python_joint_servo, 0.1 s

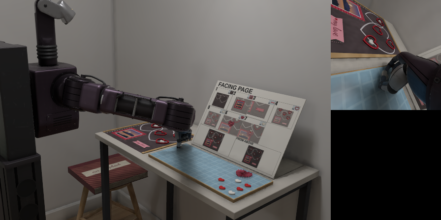R joints 75 59 -94 105 67 -39 18, 512 -173 16, 2 1 -100, 80 60 2, 9, tips 15 24 91, 15 53 92, 6 38 54, -9 35 48, -18 34 44. Torso joints 598. Base. Camera -481 -1122 564, 67 69 -27, 72 -69 1
arm.servo_j([1.313, 1.022, -1.636, 1.832, 1.162, -0.684, 0.313])
arm.gripper.move(0.009)
arm.move_thumb(0.015, 0.024, 0.091)
arm.move_index(0.015, 0.053, 0.092)
arm.move_middle(0.006, 0.038, 0.054)
arm.move_ring(-0.009, 0.035, 0.048)
arm.move_little(-0.018, 0.034, 0.044)
torso.move(0.598)
base.move(0.000, 0.000, 0.000)

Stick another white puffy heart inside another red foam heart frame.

arm.servo_j([1.327, 1.000, -1.656, 1.828, 1.145, -0.682, 0.343])
arm.gripper.move(0.000)
arm.move_thumb(0.014, 0.028, 0.089)
arm.move_index(0.016, 0.048, 0.090)
